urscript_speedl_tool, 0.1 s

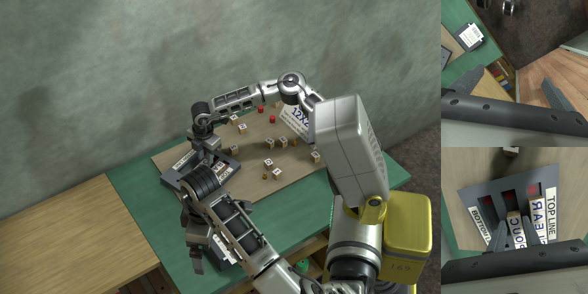R -106 1381 1215, 0 100 0, 77 0 -64, 31. L -70 1005 635, 0 100 0, -23 0 -97, 110. Base. Camera 1453, -3 74 67, 100 4 0

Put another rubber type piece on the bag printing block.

speedl(in_tool([0.143, -0.002, -0.021, 0.00, 0.00, -0.75]), a=5) # right
rq_move(170) # right
speedl(in_tool([0.000, 0.000, 0.000, 0.00, 0.00, 0.00]), a=5) # left
rq_move(0) # left
set_base([0.000, 0.000, 0.00])
